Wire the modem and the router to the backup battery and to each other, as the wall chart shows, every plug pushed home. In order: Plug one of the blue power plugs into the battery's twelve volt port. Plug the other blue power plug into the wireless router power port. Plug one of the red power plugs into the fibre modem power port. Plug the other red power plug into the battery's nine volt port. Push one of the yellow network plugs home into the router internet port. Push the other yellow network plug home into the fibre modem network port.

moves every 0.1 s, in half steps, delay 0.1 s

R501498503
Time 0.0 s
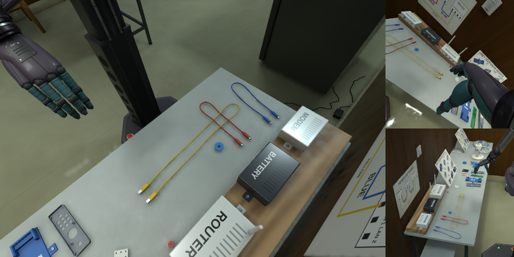C558 R424580324500600500578500438096t515488623i521606624m504606625r487607622l472604602e381452377

B505498500
B517494500
B531489500
B542484500
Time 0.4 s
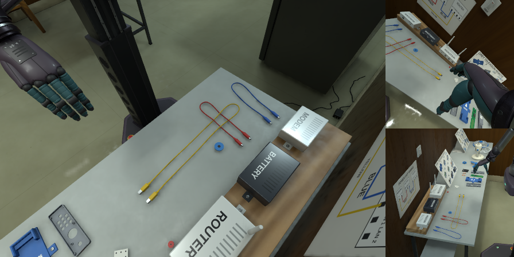C558 R426580321501600500578499437096t515488623i521606624m504606625r487607622l472604602e382452374

B548482500
B546484500
B536487500
B521492500
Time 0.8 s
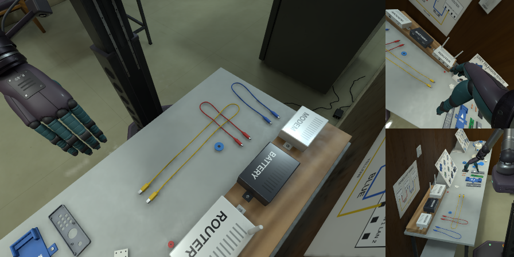C558 R438580301500600501578500438096t515488623i521606624m504606625r487607622l472604602e393452357

R496496509
hold
hold
hold
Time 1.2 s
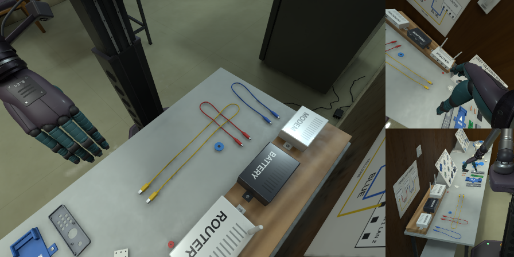C558 R439580300500600500578500437096t515488623i521606624m504606625r487607622l472604602e396451352

hold
hold
hold
hold
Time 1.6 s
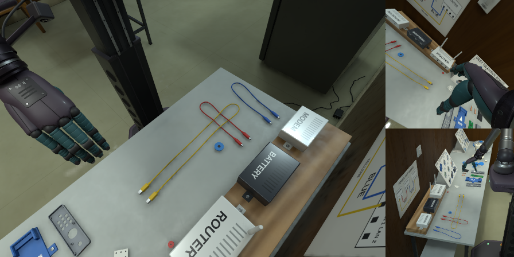C558 R440580299500600500578500438096t515488623i521606624m504606625r487607622l472604602e396452352

hold
Ri499500500m500496500
Ri497500500m500476497r500484501l500495502
Ri496500500m501450480r500456492l502471507
Ri495500500m502446456r502439465l506443491
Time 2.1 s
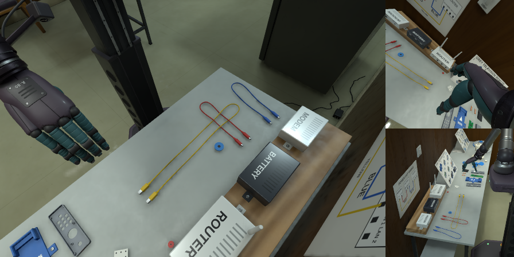C558 R440580299500600500578500438096t515488623i520606624m504598625r487602622l472603603e396452352

Rm502467457r503454448l507443463
Rm501489475l504469455
Rl501493469
Rm500499495l500500490
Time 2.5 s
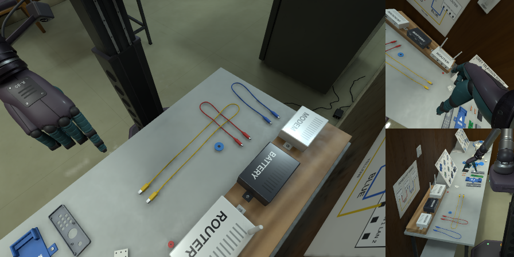C558 R440580299500600500578500438072t515488623i515605624m506545579r490540574l479538573e396452352

Rr500501496l501500495
Rr500501496
Rl500500498
Rl500501500
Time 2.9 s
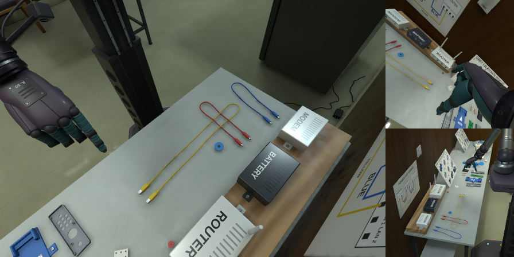C558 R440580299500600500578500438072t515488623i515605624m506544574r490540567l479539560e396452352

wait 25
R502500501
R508502497502502501500
R516504490503506499500
R526508482504510500500
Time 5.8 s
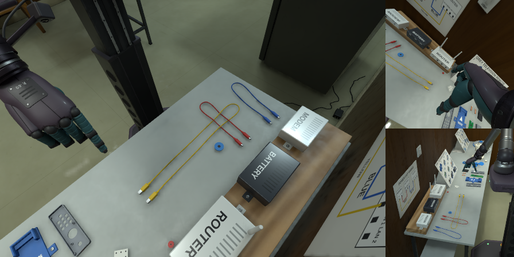C558 R440580298500600501578500437071t515488623i515605624m506544574r490540566l479539560e396452351

R537512473506514501500
R549516468507516499500
R559518464509520500500
R573522459509524500500
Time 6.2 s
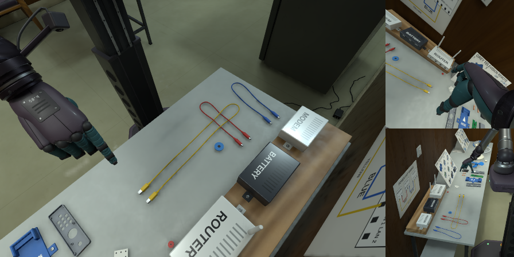C558 R447583294501600505572503431071t515488623i515605624m506544574r490540566l479539560e400454346

R586524459512528499500
R601528460512532497500
R613530463514536498500e569540440
R626532467514540498500e579544440
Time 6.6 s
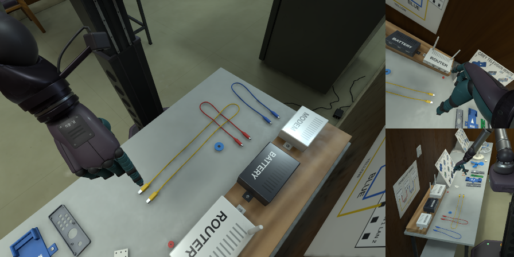C558 R462587287503599512559508420071t515488623i515605624m506544574r490540566l479540560e409459337

R636536474514542498500e592546442
R647538484514546498500e602552444
R656540497513548500500e610554450
R662542513513550500500e622558458
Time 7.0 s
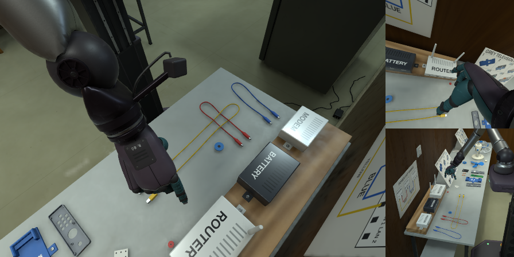C558 R486594282509598520537516408071t515488623i515605624m506544574r490540566l479540560e425466327

R663546529512552499500e631560467
R665546545511554501500e641562478
R661548561509554500500e647560493
R655550578508554502500e652562506
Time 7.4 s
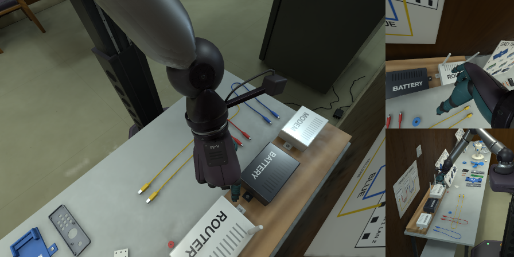C558 R515602287516596524507523403071t515488623i515605624m506544574r490540566l479540560e446477320

R645550596505554503500
R632550609502554505500
R618548620499554506500
R603546629497552507500
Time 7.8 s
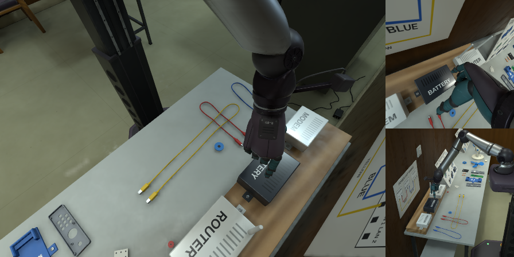C558 R540611303521595522475527407071t515488623i515605624m506544574r490540566l479540560e472487322

R587544634496550509500
R570542637494548508500
R555538637489544508500
R540534634487540509500
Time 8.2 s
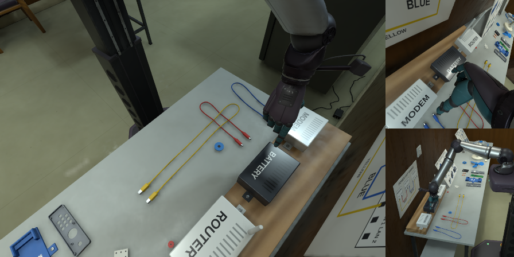C558 R555619326522597512447522418071t515488623i515605624m506544574r490540566l479540560e495498333

R527528630487536509500
R515524622485532508500
R507520612485530508500
R501516600485526508500
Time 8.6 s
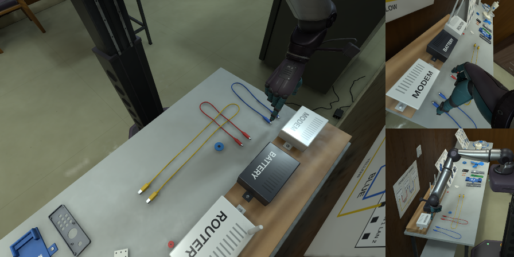C558 R560625347518598499430512430071t515488623i515605624m506544574r490540566l479540560e510506347

R496514587486522507500
R492510574487516505500
R491506560488514503500
R491504547490510502500
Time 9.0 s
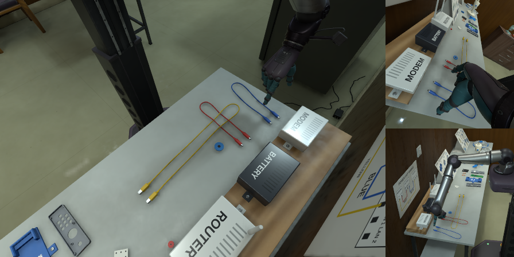C558 R560627362513599489421503439071t515488623i515605624m506544574r490540566l479540560e518512359

R493502534494508504500
hold
hold
R496500503
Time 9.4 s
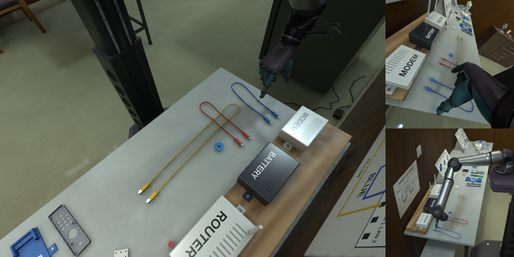C558 R559628367511598485418500442071t515488623i515605624m506544574r490540566l479540560e521515364

hold
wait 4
R496498498
R495496497
hold
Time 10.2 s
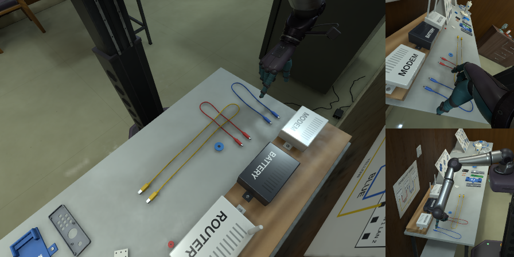C558 R559628368510598485418500442071t515488623i515605624m506544574r490540566l479540560e521515365

hold
hold
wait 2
Rt500506502i500488502
Rt500512501i500482498
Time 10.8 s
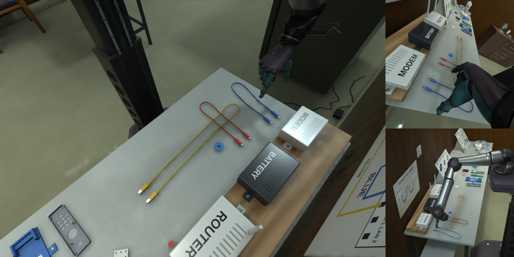C558 R559627367510598485418500442071t515488623i515605624m506544574r490540566l479540560e521514364

Ri500485496
Rt500510499i500487486
Rt500509494i501489485
Rt500512488i501490489
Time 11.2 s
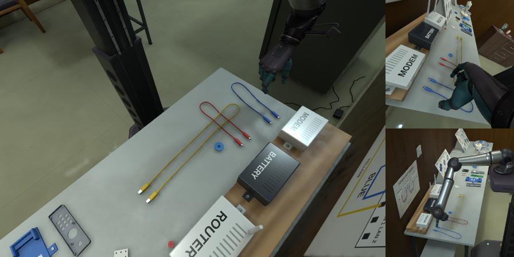C558 R559627367510598485418500442045t515502624i515581615m506544574r490540566l479540560e521514364

Rt501511484i502490496
Rt501511487i502490499
Rt501511494i501495500
Rt500510498i500495500
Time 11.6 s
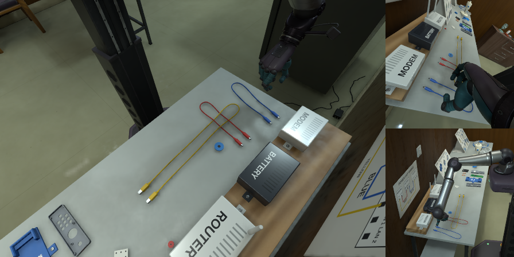C558 R559627367510598485418500442023t517518607i518568608m506544574r490540566l479540560e521514364

Rt500505500i500499500
Rt500506498i501491496m500500498r500500498l500500498
Rt501500500i500498500m500500501r499500500l500499500
Rt501502500m500500501r500500501
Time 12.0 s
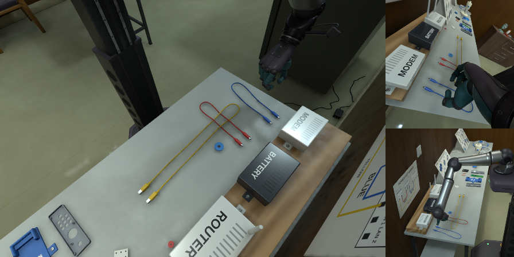C558 R559627367510598485418500442011t517527606i518563606m506543573r490540565l479540559e521514364

Rt501502501r500500501l500500501
Rt501510497i502491496m500500499r500500499l500500499
R498502499t502520490i504481489m500500497r500500497l501500497
R502520496t500499500i500502501m500501500r500500501l501500500
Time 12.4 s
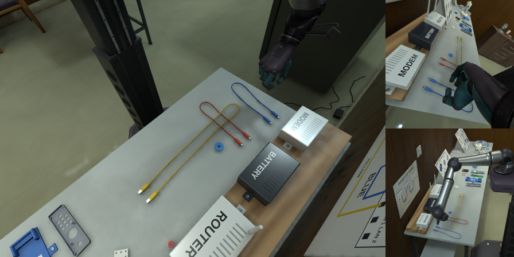C558 R559627367510598485418500442003t518533605i519559605m506543574r490540565l478539559e521514364

R503542493m500500501r500500501l500500501
R506562492m500500502
R508572488i499504501
R510574489
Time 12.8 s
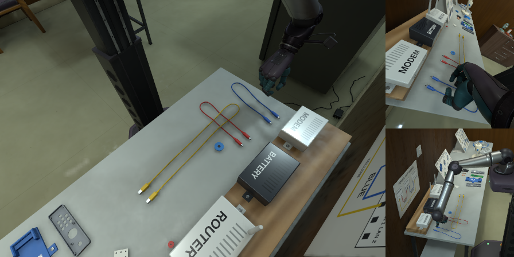C558 R560635366510598485418500442008t518530606i518564608m506543574r490540566l478539560e521520366

R510570489499500497500
R507560490
R504548491
R501528494
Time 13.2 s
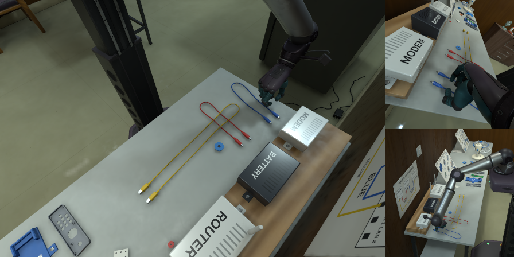C558 R562647364511598484418500443009t518529606i518564608m506543574r490540566l478539560e520532372

hold
hold
hold
R503512493
R509524486
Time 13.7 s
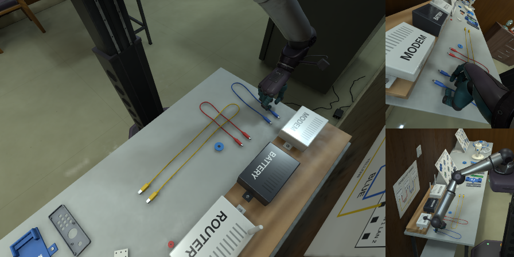C558 R562650364511598484418500442009t518529606i518564608m506543574r490540566l478539560e520536374

R506526487
R504514491
hold
hold
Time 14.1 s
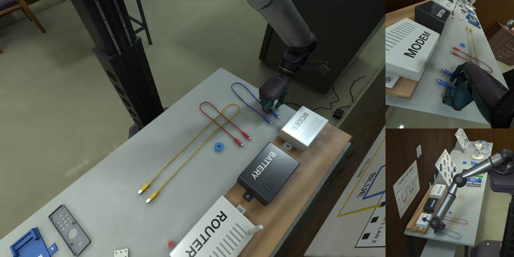C558 R564654362511598484418500442009t518529606i518564608m506543574r490540566l478539560e518541377

hold
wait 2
Re504500497
R496496500
Re506498487
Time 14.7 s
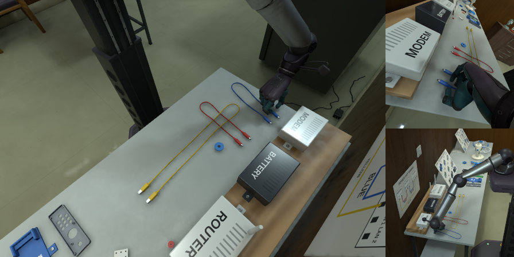C558 R564654362511598484418500442009t518529606i518564608m506543574r490540566l478539560e519541377

Re505500485
Re507502481
Re508502479
Re508502479
